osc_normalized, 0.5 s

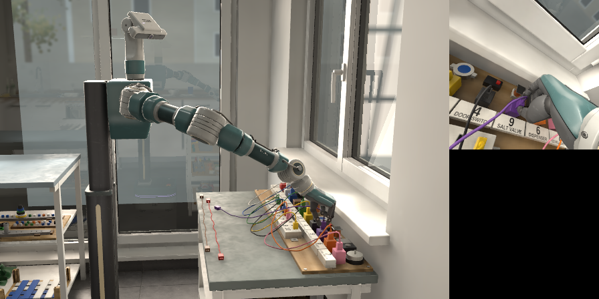R 691 -368 880, 8 6 -99, 99 -15 7, 3, tips 14 33 124, 17 59 126, 6 45 63, -10 43 56, -22 41 51. Base. Camera 187 -1806 1434, 11 97 -20, 99 -11 1

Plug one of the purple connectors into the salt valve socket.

[-0.001, 0.000, -0.022, 0.000, 0.003, 0.002, 1.00, 0.011, 0.002, 0.000, 0.000, 0.000, 0.000, 0.000, 0.000, 0.000, 0.000, 0.000, 0.000, 0.000, 0.000, 0.000, 0.000, 0.000, 0.000]
